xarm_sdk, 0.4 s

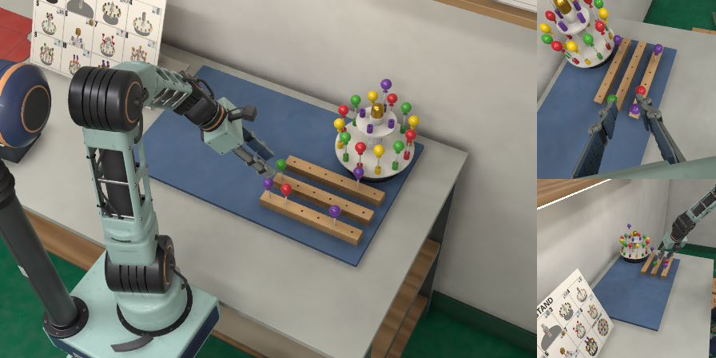R 426 -24 157, 31 -43 -85, -82 -58 0, 39. Base. Camera -441 -613 1421, 51 35 -78, 50 -87 -6
arm.set_servo_cartesian([426.4, -24.0, 156.7, -179.7, -32.3, -54.8])
arm.set_gripper_position(238)
base.move(0.0, 0.0, 0.0)

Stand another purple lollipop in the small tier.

arm.set_servo_cartesian([397.2, -6.1, 148.4, -180.1, -32.0, -56.6])
